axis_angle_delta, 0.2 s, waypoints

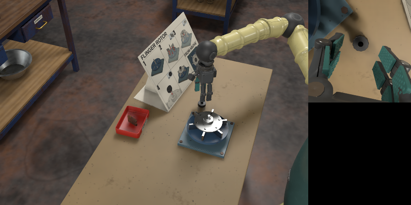R 623 -283 906, -1 0 -100, 57 -82 -1, 63. Base. Camera 362 901 2030, 28 -66 -70, -93 -37 -2

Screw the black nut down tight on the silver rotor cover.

position: 0.0 -0.3 -2.3; rotation: -0.40 -0.87 0.27 0.7; gripper: 6.2
